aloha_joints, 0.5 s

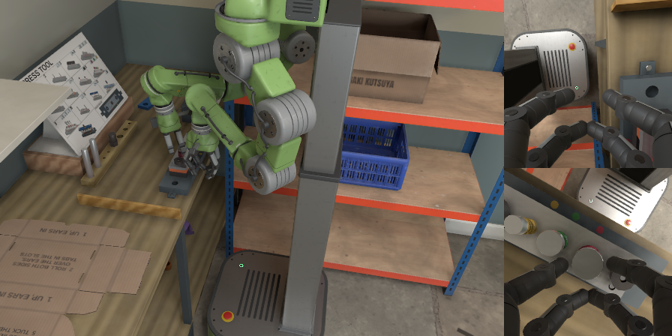R joints -31 -29 68 65 61 -149 -28, 354 -32 102, -14 -7 -99, -50 86 1, 37, tips 18 -26 147, 18 26 146, -18 5 146, -18 -6 146. L joints -41 -55 55 109 127 138 -17, 231 70 109, 0 0 -100, 100 -10 0, 26, tips 18 21 147, 18 -21 147, -18 -6 146, -18 5 146. Torso joints 779. Base. Camera -97 1131 985, 13 -78 -62, -98 -19 3
[-0.711, -0.968, 0.956, 1.896, 2.223, 2.407, -0.304, 0.21, 0.018, 0.021, 0.147, 0.018, -0.021, 0.147, -0.018, -0.006, 0.146, -0.018, 0.005, 0.146, -0.539, -0.504, 1.187, 1.137, 1.070, -2.599, -0.495, 0.29, 0.018, -0.026, 0.147, 0.018, 0.026, 0.146, -0.018, 0.005, 0.146, -0.018, -0.006, 0.146, 0.779, 0.000, 0.000, 0.000]

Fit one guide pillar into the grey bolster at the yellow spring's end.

[-0.711, -0.948, 0.931, 1.918, 2.199, 2.440, -0.328, 0.21, 0.018, 0.022, 0.147, 0.018, -0.021, 0.147, -0.018, 0.005, 0.141, -0.018, -0.006, 0.141, -0.538, -0.551, 1.313, 1.090, 1.137, -2.678, -0.429, 0.29, 0.018, -0.026, 0.147, 0.018, 0.026, 0.147, -0.018, -0.009, 0.138, -0.018, 0.009, 0.138, 0.777, 0.000, 0.000, 0.000]
